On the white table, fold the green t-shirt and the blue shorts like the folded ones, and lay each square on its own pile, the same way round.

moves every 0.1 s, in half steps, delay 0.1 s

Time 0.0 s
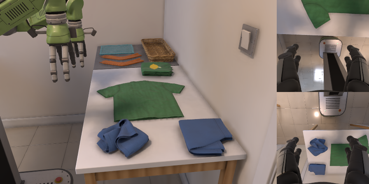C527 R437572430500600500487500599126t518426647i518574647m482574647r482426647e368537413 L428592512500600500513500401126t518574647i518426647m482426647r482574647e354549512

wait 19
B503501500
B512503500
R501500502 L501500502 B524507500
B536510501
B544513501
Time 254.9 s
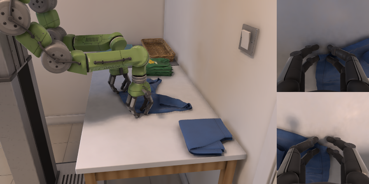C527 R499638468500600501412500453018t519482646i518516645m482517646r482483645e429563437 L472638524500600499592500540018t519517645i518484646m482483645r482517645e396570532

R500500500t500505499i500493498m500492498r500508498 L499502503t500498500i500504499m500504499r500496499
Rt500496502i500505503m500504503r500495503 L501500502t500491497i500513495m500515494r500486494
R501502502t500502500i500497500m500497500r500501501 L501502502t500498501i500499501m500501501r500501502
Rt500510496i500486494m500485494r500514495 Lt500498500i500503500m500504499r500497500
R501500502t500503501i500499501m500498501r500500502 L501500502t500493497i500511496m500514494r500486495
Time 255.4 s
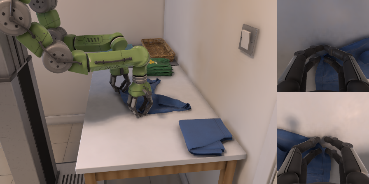C527 R499638468500600500412500453007t519487645i518510645m482512646r482490644e430563437 L473638524500600499592501539000t519510645i518493643m482489645r482509644e396570531

R501502502t500499501i500504502m500502501r500496502 Lt500500502i500498503m500501502r500502503
Rt500507497i500490496m500485494r500513495 Lt500497499i500503499m500507498r500495499
Rt500500501i500502502m500499501r500498502 L500500500t500487494i500517490m500522489r500481490
Rt500503499i500495498m500493497r500504499 L500504500t500499500i500501500m500503499r500500501
R499504498t500512495i500484492m500479490r500518492 Lt500492497i500512495m500516493r500487495
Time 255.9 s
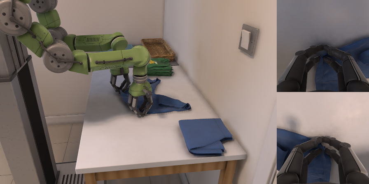C527 R499638469500600500412500453000t519492645i518506645m482511646r482491645e430563438 L473638524500600499592500539000t519507644i518496643m482490645r482507644e397570531

Rt500501500i500498500m500495499r500501501 L498504501t500502502i500496503m500498501r500505503
Rt500508496i500487494m500483492r500513494 Lt500498501i500500502m500498501
Rt500498502i500503503m500502501r500495503 Li500501502
Rt500502501i500499502r500495502 Lt500497501i500503501
Lt500496500i500505500
R500504500t500504500i500496500 Lt500495500i500506500
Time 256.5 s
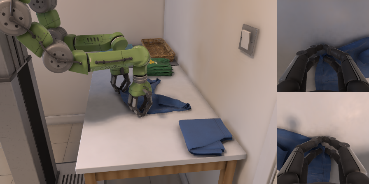C527 R499638469500600501412500453000t519492647i518506647m482512647r482490645e430563438 L473638524500600499592500539000t519507647i518494647m482487647r482509645e397570531

Rt500505500i500495500 L498506501500500500500t500494499
Rt500506500i500494500 Lt500492496i500510495m500508497r500494498
Rt500507499i500494499 L498506501t500481489i500526484m500525488r500477488
R499506498t500513493i500482491m500483493r500514495 Lt500471481i500539471m500537477r500464477
R499504498t500524485i500466478m500468482r500530484 L500504500t500469480i500542468m500538474r500462474
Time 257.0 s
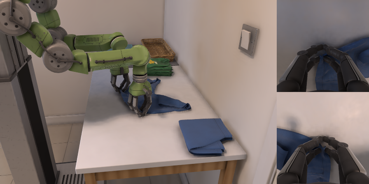C527 R499637469500600500412500453000t519494649i518506648m482512647r482488646e430563438 L473638524500600500592500539000t519505647i518495647m482491645r482508645e397570531

Rt500532478i500457466m500460472r500539474 Lt500470480r500463474
Rt500531479
hold
Rm500462473
R500504500 L500506500
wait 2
L500504500
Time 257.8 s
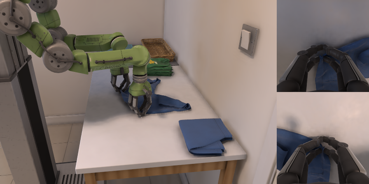C527 R499638469500600500412500453000t519496647i518505647m482508645r482491645e430563438 L473638524500600500592500540000t519504647i518495647m482491645r482507645e397570531

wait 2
R503492501502500499500 L500492500499500498500
R504482502 L501480502
R506472501503502498500 L502472503499500496500
R503470501 L502470503499498496500
R503468501503502498500 L502466503
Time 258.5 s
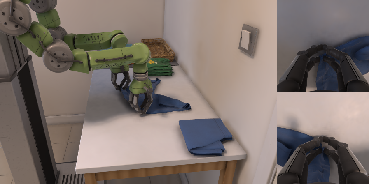C527 R500634469501600502411501454000t519496647i518505647m482508645r482491645e429562437 L474634525502600499592499540000t519504647i518495647m482491645r482507645e396569531

R504466502503502498500 L501464502501498497500
R506466501503504498500 L504464502501498494500
R506466501503504498500 L507464503
R506464501503502498500 L507462503501500497500
R506462501503502498500 L507460503499500496500
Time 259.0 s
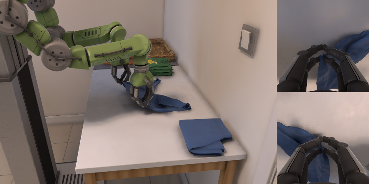C527 R502625469503600504410504456000t519496647i518505647m482508645r482491645e429561437 L475625526505600499591495541000t519504647i518495647m482491645r482507645e395569531

R504460499503504498500 L508460502499500496500
R506458498502504496500 L509458503499502496500
R509456499502504496500 L511456502499502496500
R510456501503506498500 L514456503499504496500
R512454499505506497500 L517454503499506496500
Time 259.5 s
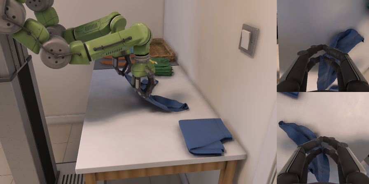C527 R504614470506600507409508459000t519496647i518505647m482508645r482491645e429559437 L478613527510600499591492541000t519504647i518495647m482491645r482507645e397567531

R511452498505506497500 L517454503499506496500
R511452498503506498500 L517452503498506494500
R511450498503506498500 L519452504498506494500
R511448498505506497500 L522450504499506496500
R509450496505508497500 L524450503499506496500
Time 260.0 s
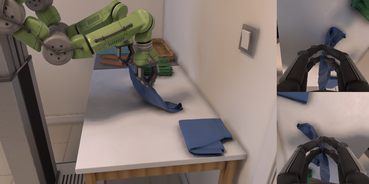C527 R508601470509599511407513465000t519496647i518505647m482508645r482491645e431556437 L484601528514599497593488536000t519504647i518495647m482491645r482507645e402565531

R508450494505508497500 L524452503498506494500
R507450496505506497500 L524454503498506494500
R503452493503510498500 L527452504498508494500
R499452491503514498500 L527452504498512497500
R492450488506520498500 L531452499496518498500
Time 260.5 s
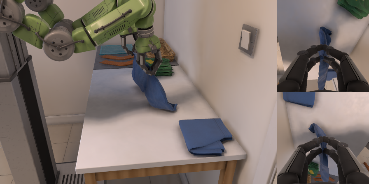C527 R510586468514598515405517474000t519496647i518505647m482508645r482491645e433552437 L492586529519598494594483529000t519504647i518495647m482491645r482507645e413560531

R489450483506524498500 L535452496496524498500
R487450480504526499500 L537450490496526498500
R483448478504528499500 L538450484496526498500
R479448473504528499500 L540452481495526496500
R478452471504528499500 L540454478495524496500
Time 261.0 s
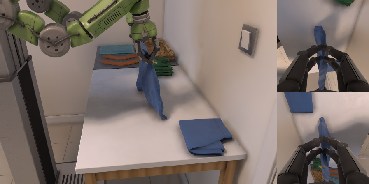C527 R507572463519597516402520499000t519496647i518505647m482507645r482491645e429548436 L503573526518597486598483507000t519504647i518495647m482491645r482507645e426550532

R478456471504528499500 L541454475496524498500
R477458470504528499500 L540458471494526499500
R477464472503526498500 L538464470496526498500
R478470474503526498500 L537468468495524496500
R478478478503526501500 L534474468495524496500
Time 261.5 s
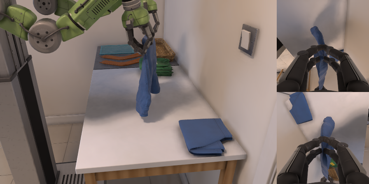C527 R502561456525596514405521525000t519496647i518505647m482507645r482491645e423544434 L514562518515596478597481484000t519504647i518495647m482491645r482507645e439540531

R479484480503526501500 L530480470496524498500
R481486482502526499500 L528484469497526499500
R480488484500526500500 L528486467497526499500
R480490484500526500500 L527488465497526499500
R480490484502526499500 L526488463499526498500
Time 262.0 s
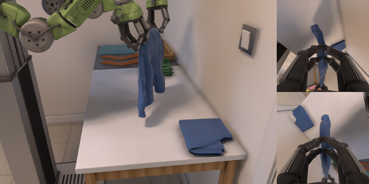C527 R498557451528595510413521546000t519496647i518505647m482507645r482491645e419544433 L522558509510596472591480464000t519504647i518495647m482491645r482507645e448534529

R481490486502524499500 L524490460499526498500
R481490489500524500500 L524490460499524498500
R481492489500524500500 L523492458500524500500
R482494488501522502500 L522492457500524500500
R483494489501522502500 L520492455497522499500
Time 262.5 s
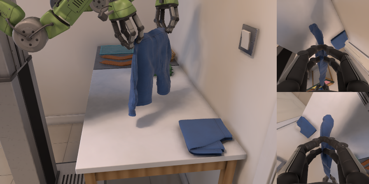C527 R493555446531595503428521566000t519496647i518505647m482507645r482491645e414543432 L530555497501596471579481441000t519504647i518495647m482491645r482507645e460526524

R483492489500522500500 L519492456497522499500
R483494492502520499500 L517494457499522498500
R484496494502520499500 L517494457499520498500
R484496494500518500500 L514494457499518498500
R486494493500518500500 L513494458497518499500
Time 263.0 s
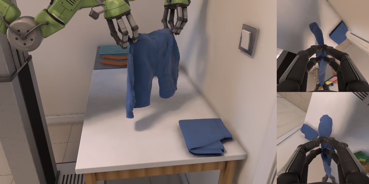C527 R489554444531595498443520580000t519496647i518505647m482507645r482491645e410542431 L536554485495595470565480427000t519504647i518495647m482491645r482507645e468520517

R486496493500518500500 L512494461498518501500
R487498494500516500500 L511496462500518500500
R486498497500516500500 L511496462499516498500
R486498497500516500500 L510496464499514498500
R488498496502514499500 L508496466499514498500
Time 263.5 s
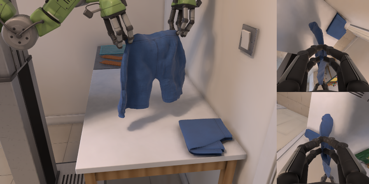C527 R486553442530595494455520587000t519496647i518505647m482507645r482491645e408541430 L539553475489595471553481418000t519504647i518495647m482491645r482507645e474515512

R491500497502512499500 L506498469499514498500
R493500500500508500500 L501498483
Le500474500
R497498502 L497498502
hold
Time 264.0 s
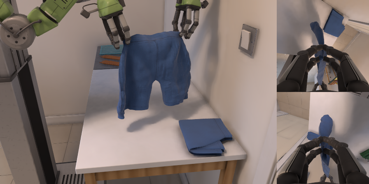C527 R484553441530595492463519591000t519496647i518505647m482507645r482491645e407540429 L541553468487595471546480413000t519504647i518495647m482491645r482507645e477511508

Le501480502
Le501482502
hold
hold
hold
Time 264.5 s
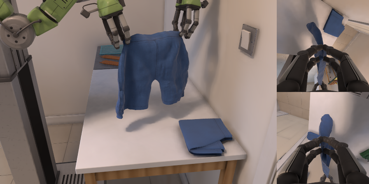C527 R484553441530595492463519591000t519496647i518505647m482507645r482491645e407540429 L541553468487595471546480414000t519504647i518495647m482491645r482507645e476508509

hold
hold
hold
hold
hold
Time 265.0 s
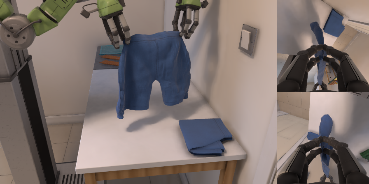C527 R484553441530595492463519591000t519496647i518505647m482507645r482491645e407540429 L541553468487595471546480414000t519504647i518495647m482491645r482507645e476508509

hold
hold
hold
hold
hold
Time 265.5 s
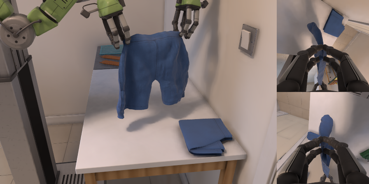C527 R484553441530595492463519591000t519496647i518505647m482507645r482491645e407540429 L541553468487595471546480414000t519504647i518495647m482491645r482507645e476508509

hold
hold
hold
hold
hold
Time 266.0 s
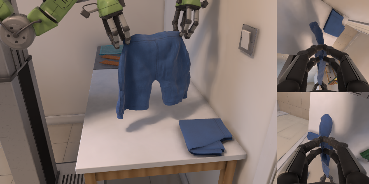C527 R484553441530595492463519591000t519496647i518505647m482507645r482491645e407540429 L541553468487595471546480414000t519504647i518495647m482491645r482507645e476508509

hold
hold
hold
hold
hold
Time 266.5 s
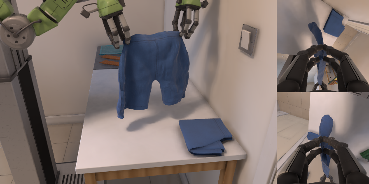C527 R484553441530595492463519591000t519496647i518505647m482507645r482491645e407540429 L541553468487595471546480414000t519504647i518495647m482491645r482507645e476508509

hold
hold
hold
hold
hold
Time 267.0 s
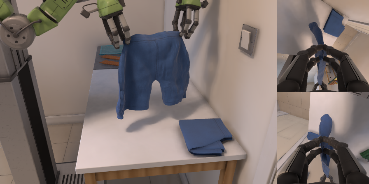C527 R484553441530595492463519591000t519496647i518505647m482507645r482491645e407540429 L541553468487595471546480414000t519504647i518495647m482491645r482507645e476508509

hold
hold
hold
hold
hold
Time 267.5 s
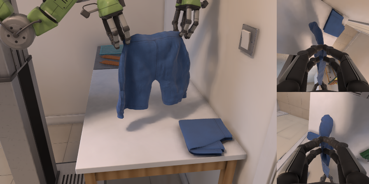C527 R484553441530595492463519591000t519496647i518505647m482507645r482491645e407540429 L541553468487595471546480414000t519504647i518495647m482491645r482507645e476508509

hold
hold
hold
hold
hold
hold
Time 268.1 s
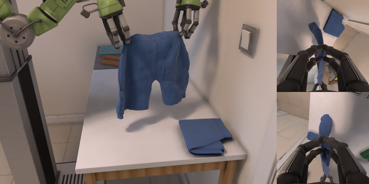C527 R484553441530595492463519591000t519496647i518505647m482507645r482491645e407540429 L541553468487595471546480414000t519504647i518495647m482491645r482507645e476508509

hold
hold
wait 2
R494504509 L496506508
R490512514499500498500 L493514514
R489516517 L492518517
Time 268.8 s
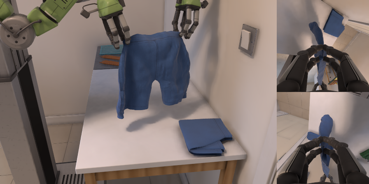C527 R484554442530595492463520591000t519496647i518505647m482507645r482491645e406542429 L541554469487595471546480414000t519504647i518495647m482491645r482507645e476510509

R489518519 L492518517
R489520519 L491520518
R489522519 L489522519
R489522519 L490520521
R488522522 L488522522501502502500
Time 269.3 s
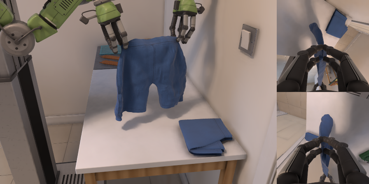C527 R482560447531595491463520591000t519496647i518505647m482507645r482491645e406546427 L539560473488595471546480414000t519504647i518495647m482491645r482507645e473516512

R487522523502500499500 L488522522
R485522524503500501500 L488524525501500502500
R486524526503500501500 L486524526501500502500
R484526527503500501500 L486524526
R484526527504498499500e498516489 L486526529501502502500
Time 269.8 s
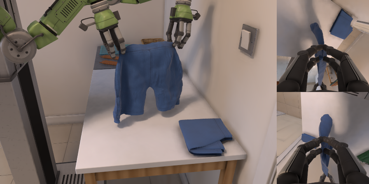C527 R479567453531595493463519591000t519496647i518505647m482507645r482491645e406552424 L536567480486595472546481413000t519504647i518495647m482491645r482507645e470521515

R486526529e497510488 L486526529502502503500
R484526530503500501500e502516492 L484528530e499504506
R484526530503500501500e505510497 L485526532502500503500e490512514
R484528530e502502496 L482528531e490520514
R482530531504500499500 L482528531501502502500
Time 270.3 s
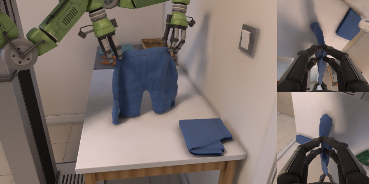C527 R475574460530595495462517591000t519496647i518505647m482507645r482491645e406555422 L533574487484595473546483413000t519504647i518495647m482491645r482507645e468524518

R481530532 L483530533
R482530531504498499500 L483530533504500502500
R485532532504498499500 L483532533
R485532532 L485532532502502503500
R482532531504500499500 L484532530
